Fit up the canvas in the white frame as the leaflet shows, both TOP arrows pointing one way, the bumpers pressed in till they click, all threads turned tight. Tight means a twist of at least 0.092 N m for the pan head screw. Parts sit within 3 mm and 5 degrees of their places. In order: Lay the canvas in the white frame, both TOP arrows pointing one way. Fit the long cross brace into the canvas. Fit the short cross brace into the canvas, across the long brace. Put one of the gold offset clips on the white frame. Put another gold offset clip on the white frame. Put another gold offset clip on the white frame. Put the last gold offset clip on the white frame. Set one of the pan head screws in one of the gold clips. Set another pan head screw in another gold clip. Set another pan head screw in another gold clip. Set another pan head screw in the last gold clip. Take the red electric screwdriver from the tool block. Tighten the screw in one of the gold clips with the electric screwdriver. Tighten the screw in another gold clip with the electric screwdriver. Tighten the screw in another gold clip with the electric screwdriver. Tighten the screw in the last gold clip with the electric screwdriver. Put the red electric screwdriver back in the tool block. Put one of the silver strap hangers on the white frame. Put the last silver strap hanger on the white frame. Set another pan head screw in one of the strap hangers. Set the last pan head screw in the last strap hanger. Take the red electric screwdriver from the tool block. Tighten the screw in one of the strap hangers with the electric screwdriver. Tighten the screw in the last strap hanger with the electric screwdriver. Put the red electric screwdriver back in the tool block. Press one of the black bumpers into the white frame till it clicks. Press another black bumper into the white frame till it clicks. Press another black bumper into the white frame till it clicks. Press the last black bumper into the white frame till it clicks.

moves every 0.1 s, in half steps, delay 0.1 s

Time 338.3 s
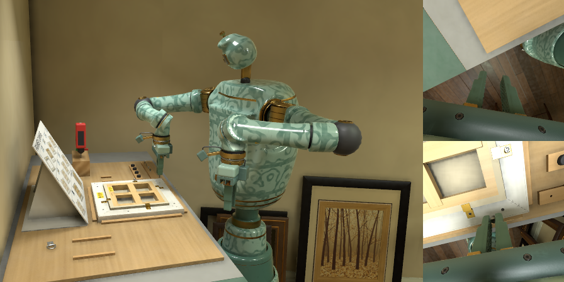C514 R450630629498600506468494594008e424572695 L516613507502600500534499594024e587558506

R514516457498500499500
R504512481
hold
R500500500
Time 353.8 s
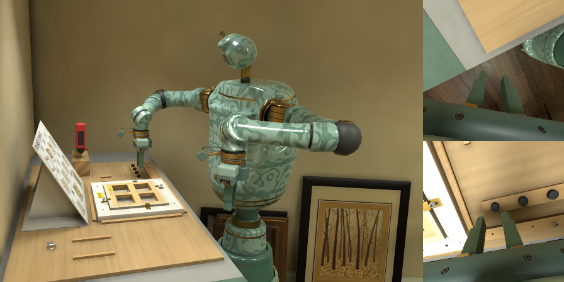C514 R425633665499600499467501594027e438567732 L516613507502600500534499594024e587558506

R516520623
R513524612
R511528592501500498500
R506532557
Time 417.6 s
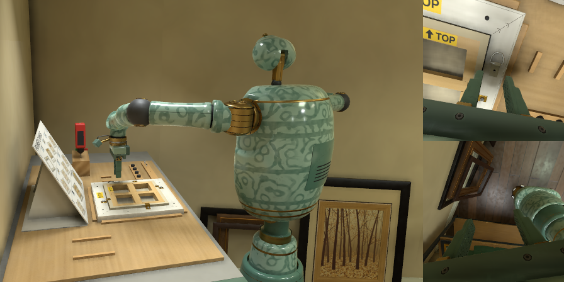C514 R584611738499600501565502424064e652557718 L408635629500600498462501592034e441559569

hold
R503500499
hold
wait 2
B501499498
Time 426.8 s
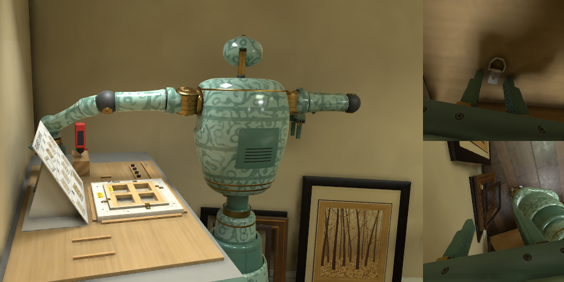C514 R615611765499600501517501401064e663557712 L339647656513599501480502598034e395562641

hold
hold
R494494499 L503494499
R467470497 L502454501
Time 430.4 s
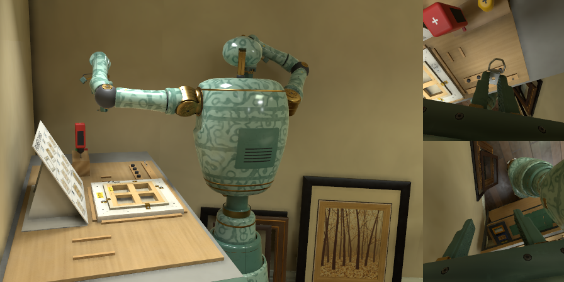C514 R546548761498600500518500402064e611524763 L379580695509600497525501597015e397556635

L570506562499524502500
L595516584501530503500e487510565
L601526585502532501500e490508564
L603536582503532499500e494510566
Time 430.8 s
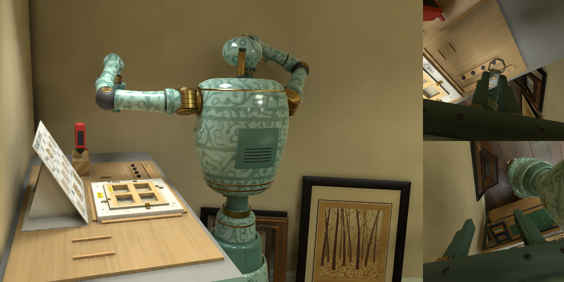C514 R546548761498600500518500402064e611524763 L392583707507600495539502592015e395559644

L600544578504532500500e497510575
L601550576504532500500e501516577
L603554577504532500500e507516586
L603554577503532499500
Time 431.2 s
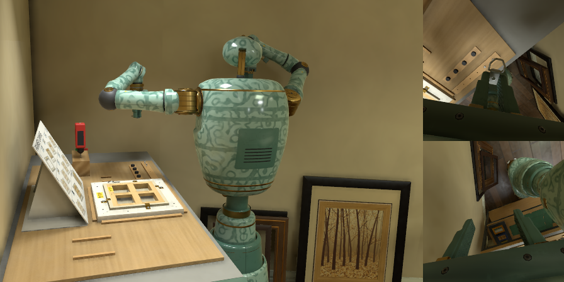C514 R546548761498600500518500402064e611524763 L413592723504600495560502580015e394561660

L601554573503532499500
L601556573504532500500
L602556574504534500500
L601556576504532500500
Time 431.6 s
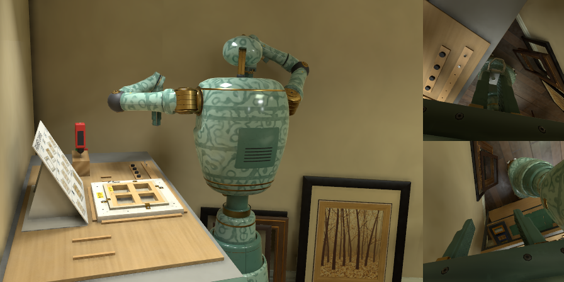C514 R546548761498600500518500402064e611524763 L437605740501600495579502561015e401568686

L601554576504532500500
L602554574503532499500
L602556574504532498500e569522587
L599554572505530499500
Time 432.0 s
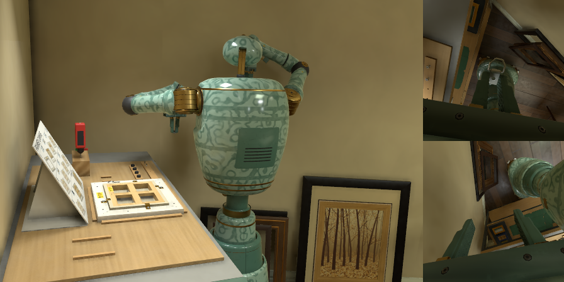C514 R546548761498600500518500402064e611524763 L456615754500600496590502543015e411572701

L592550568505528499500
L578542557505524499500
L561534543504518498500
L538522527504512498500
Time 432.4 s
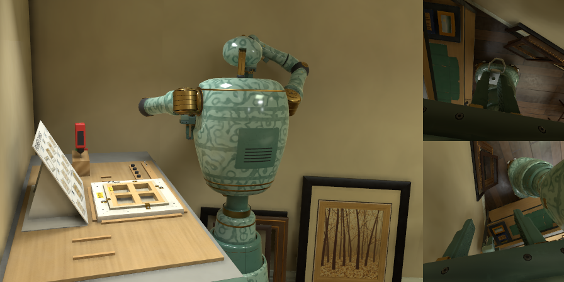C514 R546548761498600500518500402064e611524763 L474625768499600498597502524015e426575716

L517510510
hold
hold
L500500500
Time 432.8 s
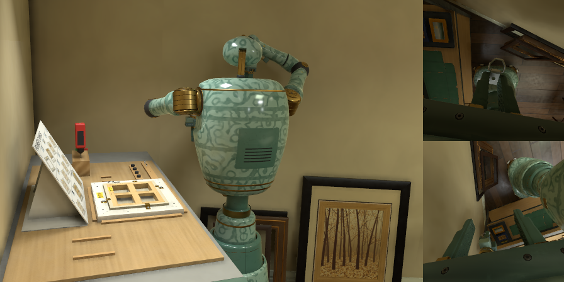C514 R546548761498600500518500402064e611524763 L479628771499600500598501518015e431577719

B500500502
B498499509
B496497520
B493496532
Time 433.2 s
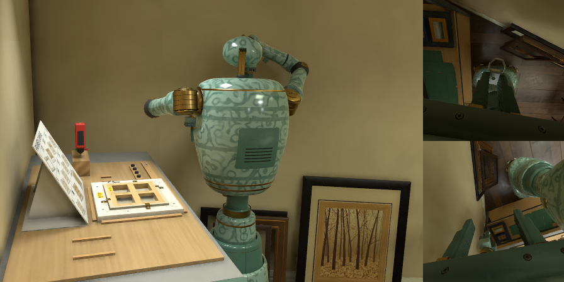C514 R545549761498600500519500402064e610524763 L478628771500600500598501519015e430577717

B491495542
B489493551
B487492560
B486491568
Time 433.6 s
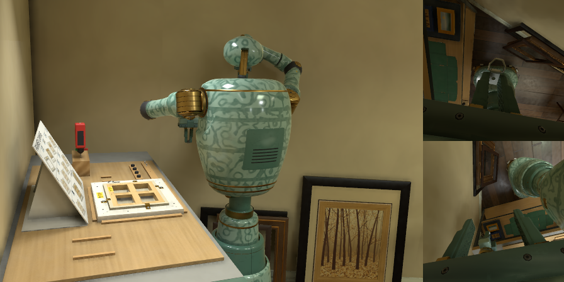C514 R535548759498600500532500405064e598524771 L468628759500600500594500533015e428577696

L501498498499500502500 B485490572
B484489578
B483489581
B483489582
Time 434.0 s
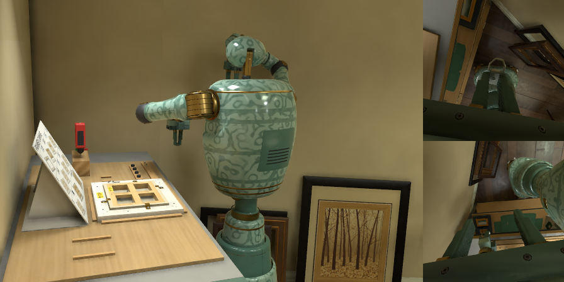C514 R523548754498600499549500413064e584524777 L457628741499600499587501550015e429576676

B483489582
B483489579
B483489577
B485490571
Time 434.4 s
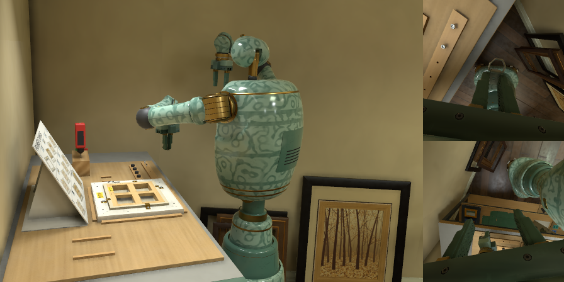C514 R509548744499600499569500427064e563524780 L447628716500600499572501569015e436576645

B486491567
B488493558
B489494550
B491495540
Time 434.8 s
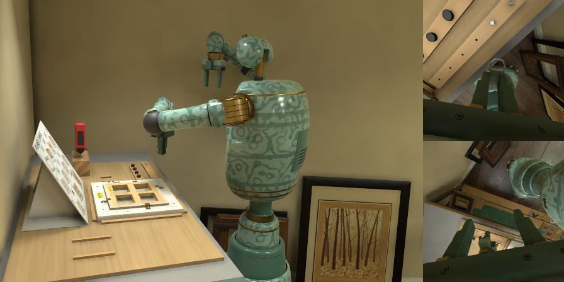C514 R499548733499600499581500442064e545524780 L445628694500600499557501582015e447576623

B494496530
B496497519
B498499509
B501501507
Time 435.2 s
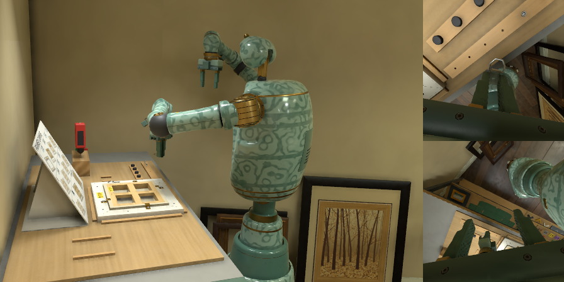C514 R496548728499600499586500450064e537524778 L445628683500600499550501587015e454576613

B503503514
B504505525
L499500497 B506507536
B507509546
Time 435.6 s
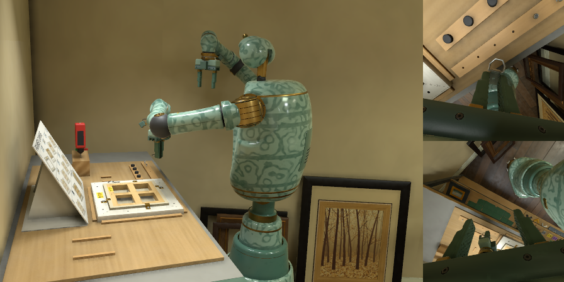C514 R491549724499600498589500454064e530524776 L442628678500600498546502589015e454576607

B508511555
B510513563
B511515569
B511516574
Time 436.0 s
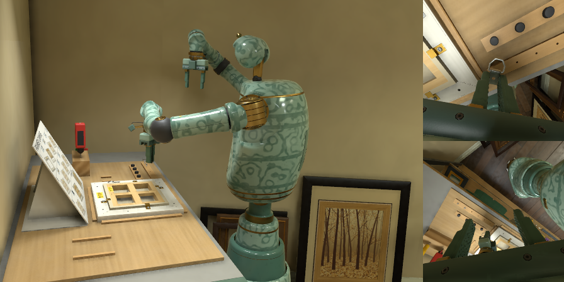C514 R477548709499600498595500468064e507524766 L436628655500600498531501595015e458576587

B512516578
B513517582
B512517582
B512517580
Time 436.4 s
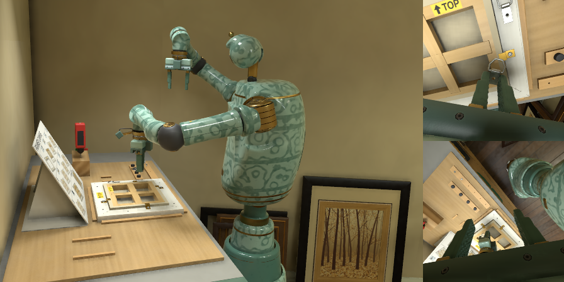C514 R460548683499600498600500490064e476524746 L432628621500600499509501600015e470576560

B512517578
B511516574
B511514570
B510513563
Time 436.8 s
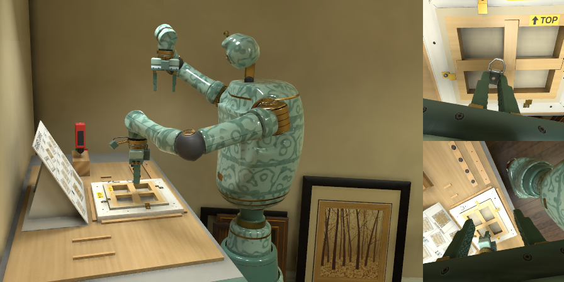C514 R449548649500600498599500516064e446524712 L437628583501600499483501599015e491576532

B508511555
B507509546
B506507537
B504505525
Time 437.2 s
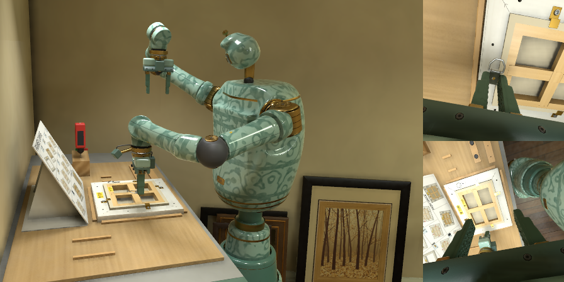C514 R446548629500600498595500531064e435524692 L445628562501600499468501595015e505576520

B502503515
hold
hold
hold
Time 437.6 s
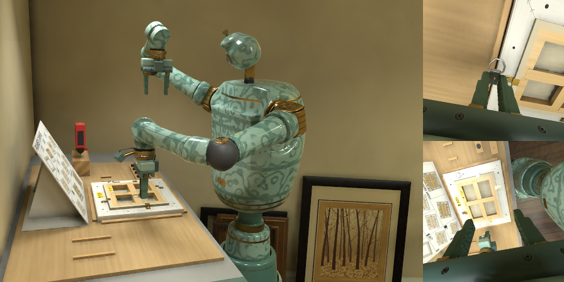C514 R446548624500600498594500534064e434524688 L448628557501600499465501594015e508576518

hold
hold
hold
hold
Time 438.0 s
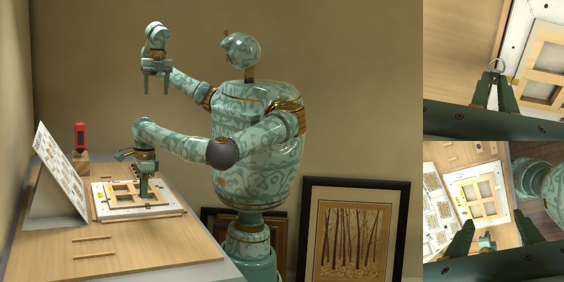C514 R446548624500600498594500534064e434524688 L447628557501600499465501594015e508576518

L470514512504500489500
L440530523508500479500
L443534522506498482500
L467528513504498493500
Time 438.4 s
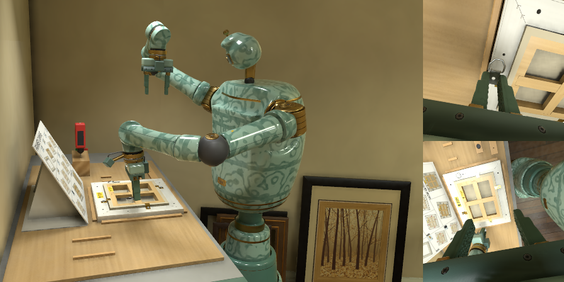C514 R446548624500600498594500534064e434524688 L440632560511599503465501594015e501576526

L489516503
hold
hold
hold
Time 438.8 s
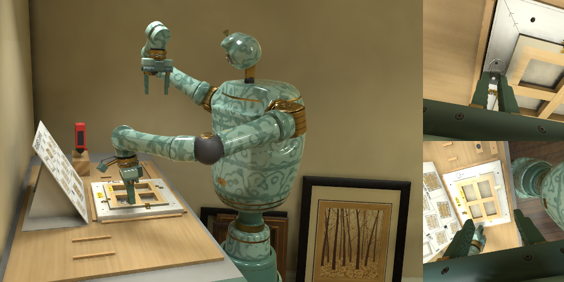C514 R446548624500600498594500534064e434524688 L437635560512599504464501593015e498577532

L491514499
L486528496
L487532495498498499500
L490526497
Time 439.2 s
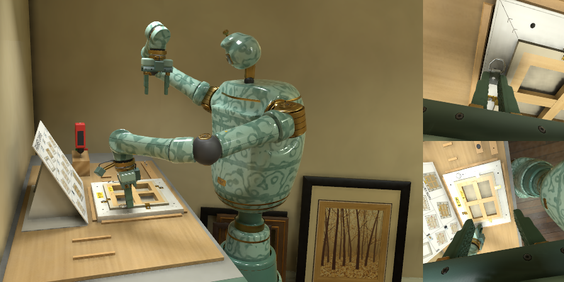C514 R446548624500600498594500534064e434524688 L435639560513599504464501593015e496578535

L497518498
L500510500
L502504501
L502502501500500500510
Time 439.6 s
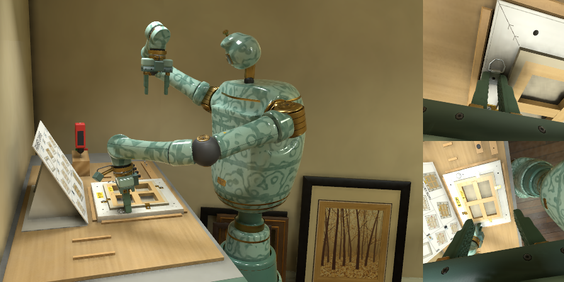C514 R446548624500600498594500534064e434524688 L434642560513599503464502593015e496580537

L500502500500500500506
hold
hold
hold
hold
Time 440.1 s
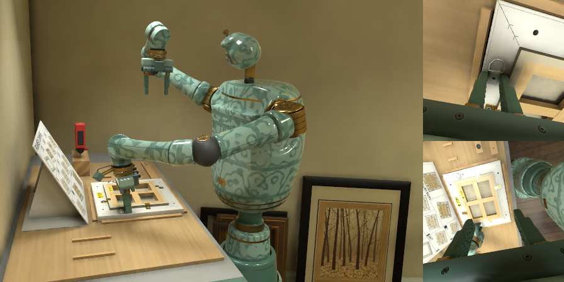C514 R446548624500600498594500534064e434524688 L434642560513599504464501593021e496580537

R490536536500480500462 L502488501
R482574570500462500500 L503474499
R477592591501454498500 L511466493
R479588590503452499500 L528468484
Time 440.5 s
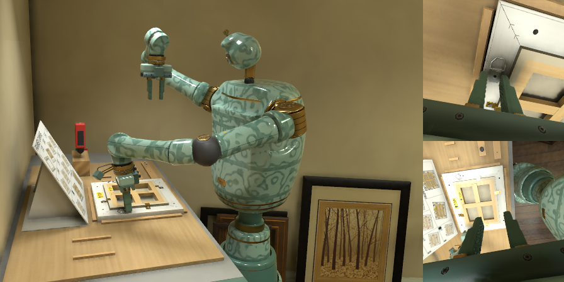C514 R444559633500600498587501550026e434534702 L435639559513599503464501593021e497578534

R481588587502450501500 L557468459501500503500
R482588582502452501500 L582468439500500504500
R480590586502452501500 L601468427e591500398
R479588587502454501500 L608470427499500502500
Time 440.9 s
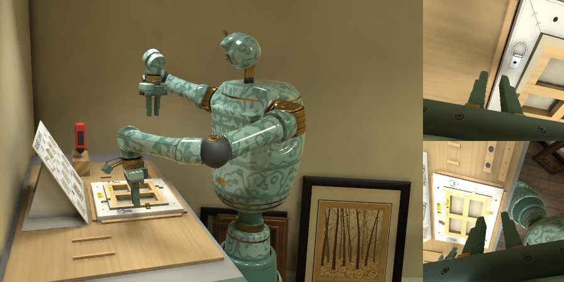C514 R440576649500600499567501574026e439543718 L445633552510599503464501593021e505576521

R479588587500454500500 L609470425499500502500
R478588585500452500500 L610470423499500502500
R478588585502452501500 L611470422499500502500
R478590585502452501500 L611470422499500502500
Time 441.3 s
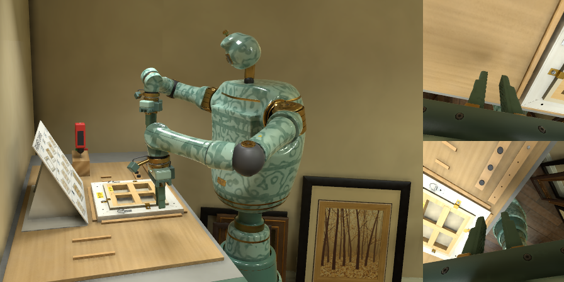C514 R435595668500600498538501593026e454555736 L467627536507600502464501593021e528575502

R477590586501454503500 L610468423499500502500
R477590586501454503500 L610470423499500502500
R477590586501452503500e563512530 L609470422499500502500
R477590586501450503500e552512522 L609470422499500502500
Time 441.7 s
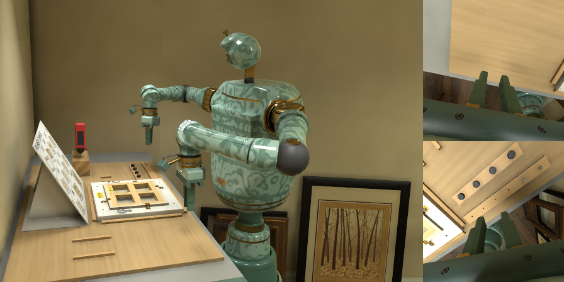C514 R431614685500600499504501600026e470560746 L490620520504600501464500593021e555569493

R479580576500454500500e537504515 L601472427499500502500
R481572563500460500500e522504510 L593472434498500503500
R485556545501476503500e511502504 L573480448
R492540525501492503500 L551486465
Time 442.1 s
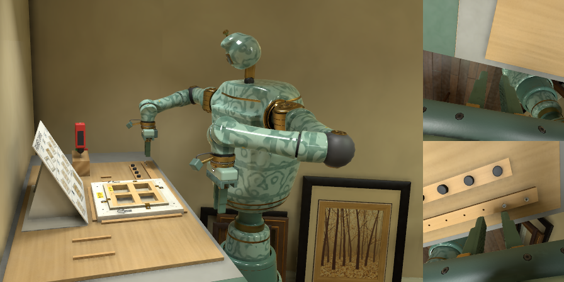C514 R427632701500600498471502596026e479562749 L511614505501600500463500593021e582562494

R496522511 L527492479
L510496492
hold
hold
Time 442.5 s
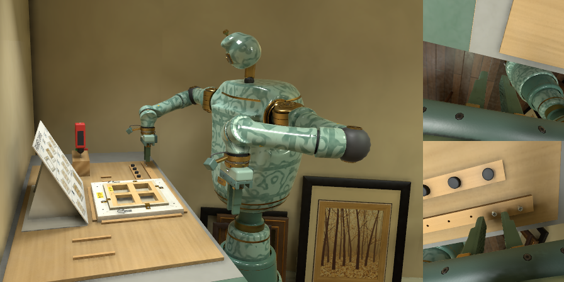C514 R426637705499600499467501594026e479562749 L518612500501600500464500593021e589560496

hold
hold
R498500499
hold
hold
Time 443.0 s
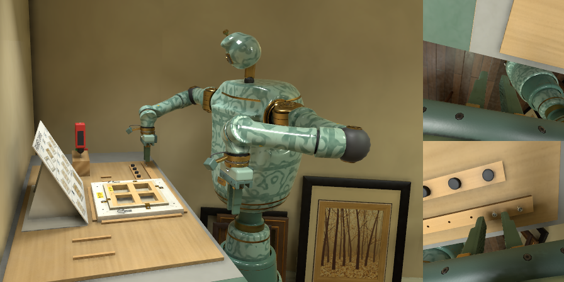C514 R425637705499600499468501595026e479562749 L518612500502600500463500593021e589560496

hold
R499510502
R499522502
R499526502
R499522502
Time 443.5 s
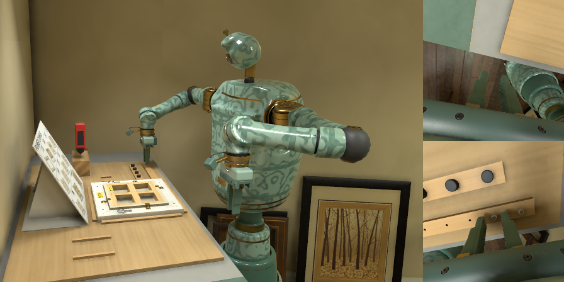C514 R425640705499600499468501595026e478562749 L518612500502600500463500593021e589560496

hold
hold
R503500499
hold
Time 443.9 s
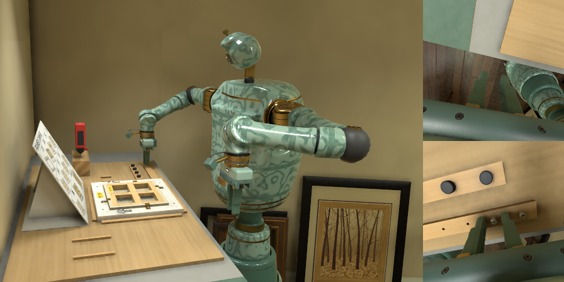C514 R425642705499600499468501595026e477562748 L518612500502600500463500593021e589560496

R500500500500500500474
hold
hold
hold
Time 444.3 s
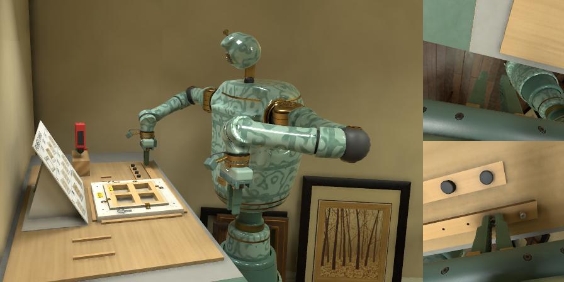C514 R425643705499600499468501595008e477562748 L518612500502600500463500593021e589560496

R502496501
R502486501
R501474498
R496472486
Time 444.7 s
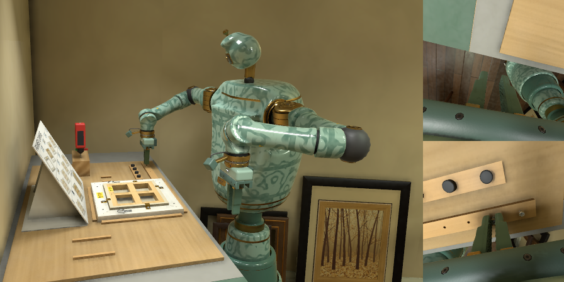C514 R425640705499600499468501595008e478561749 L518612500502600500463500593021e589560496

R492476470
R485482442
R480488416
R475490397
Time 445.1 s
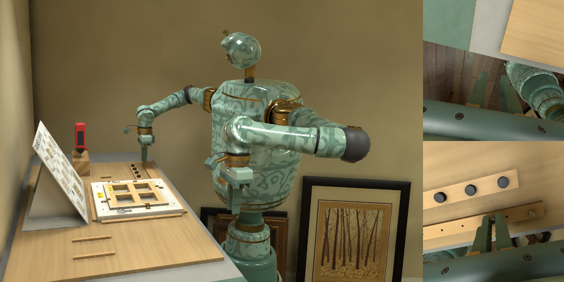C514 R422636694499600499468501595008e469561745 L518612500502600500463500593021e589560496

R472490386
R472490382
R472492379
R472492382e413488411
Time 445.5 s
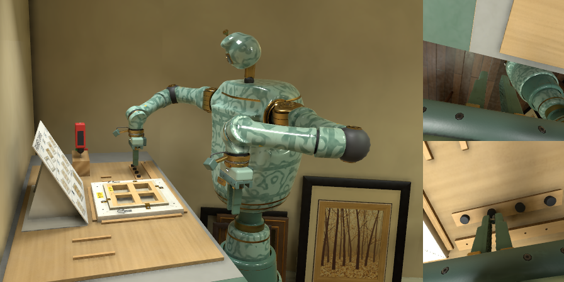C514 R417634672500600499468501595008e453560735 L518612500502600500463500593021e589560496

R471492383
R470490385
R473492384
R476494395
